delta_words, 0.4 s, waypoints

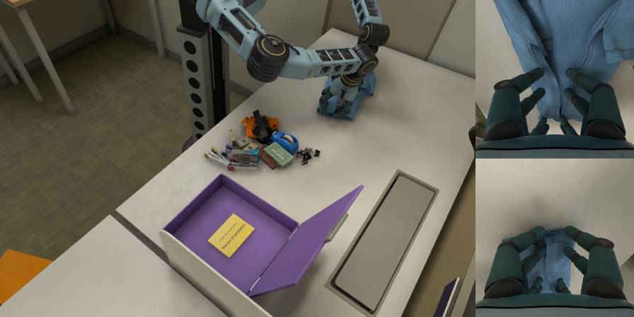R 320 782 875, -18 98 13, -91 -21 36, 27, tips 19 -22 131, 19 22 131, -19 22 131, -19 -22 131. L 380 781 987, -22 98 4, 87 21 -45, 30, tips 19 23 131, 19 -23 131, -19 -24 131, -19 23 131. Base. Camera 1563, 0 77 64, 100 0 0

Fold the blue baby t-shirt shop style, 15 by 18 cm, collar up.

R right 1 up 24 near 2 open 1t500500500i500500500m500500500r500500500 L right 3 up 26 near 1 open 1t500500500i500500500m500500500r500500500 B500500500
